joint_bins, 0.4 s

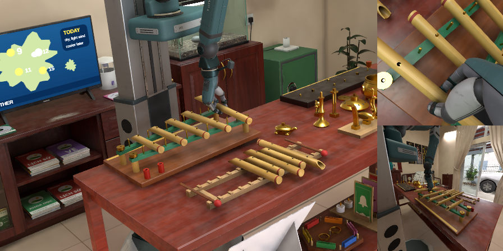R joints 10 60 140 -20 95, 306 -11 895, 16 58 -80, -21 -77 -60, 2, tips 16 37 123, 15 62 125, 7 45 63. Torso joints 857. Base. Camera 1426 -1499 1551, -61 70 -36, 77 63 -10

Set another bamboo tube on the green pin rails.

125 134 125 125 131 0 128 128 128 128 128 128 128 128 128 128 128 128 128
